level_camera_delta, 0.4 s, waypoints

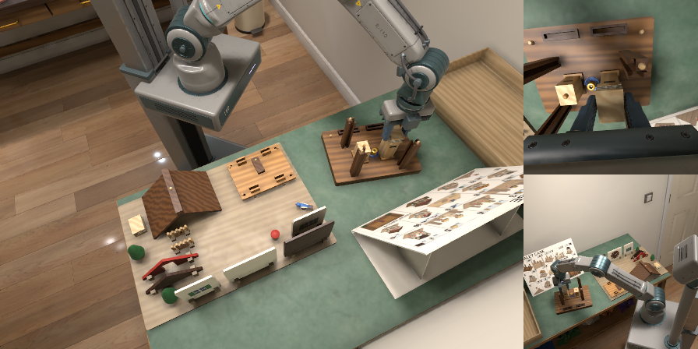R 317 722 520, 0 100 -1, 99 0 14, 40. Base. Camera 841, -5 87 49, 100 6 0

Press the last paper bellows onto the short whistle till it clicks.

R479460494500496500500 B500500500
